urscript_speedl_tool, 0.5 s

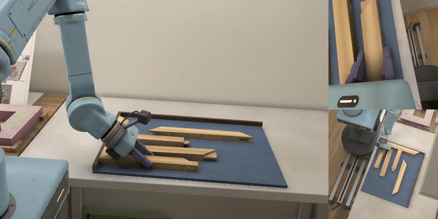R -17 458 907, 78 63 -5, -6 -1 -100, 35. Camera 483, 2 33 94, 100 -5 0

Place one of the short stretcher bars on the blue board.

speedl(in_tool([-0.003, -0.001, -0.005, 0.00, 0.01, 0.00]), a=5)
rq_move(76)
